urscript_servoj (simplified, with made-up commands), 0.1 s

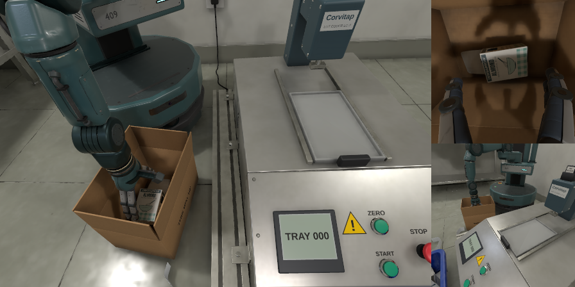R joints 25 11 86 89 8 9 11, 418 -216 119, -4 5 -100, 59 -80 -6, 106, tips 0 -64 123, 10 63 123, -10 63 124. Torso joints 169. Camera 778 -247 614, -52 42 -74, 67 74 -5
servoj([0.4311, 0.1846, 1.5015, 1.5450, 0.1388, 0.1550, 0.1844])
rq_move(0)
set_thumb([0.000, -0.064, 0.123])
set_index([0.010, 0.063, 0.123])
set_middle([-0.010, 0.063, 0.124])
set_torso([0.169])

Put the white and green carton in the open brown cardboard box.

servoj([0.4125, 0.2031, 1.2804, 1.7862, 0.1052, 0.1047, 0.2167])
set_index([0.010, 0.063, 0.124])
set_middle([-0.010, 0.062, 0.124])
